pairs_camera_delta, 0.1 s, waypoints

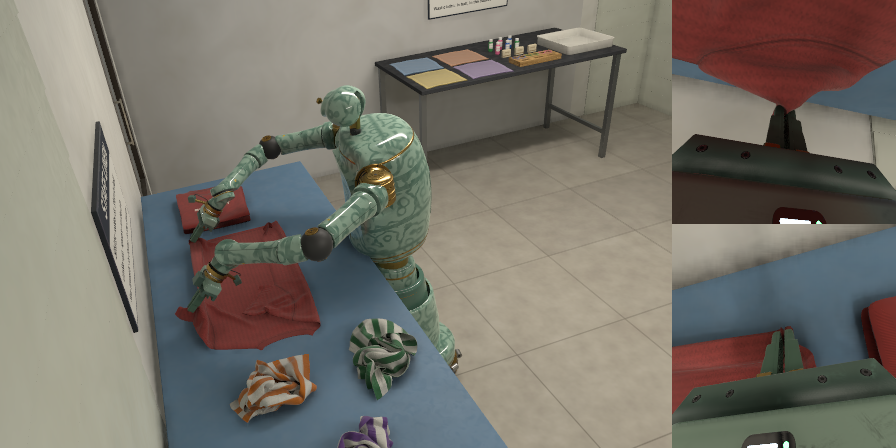R -535 53 2215, -56 79 24, -31 -47 83, 5. L -439 253 1793, -58 78 22, 31 46 -83, 3. Base. Camera 1986, -9 -85 -51

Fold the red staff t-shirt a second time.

R: position x=+26 y=-17 z=+1 rotation rx=+0.0 ry=+0.0 rz=+0.1 grip=-1 | L: position x=+59 y=-41 z=-1 rotation rx=+1.4 ry=+2.0 rz=-3.5 grip=-1 | base forward=+0 left=+0 turn_left=+0.0
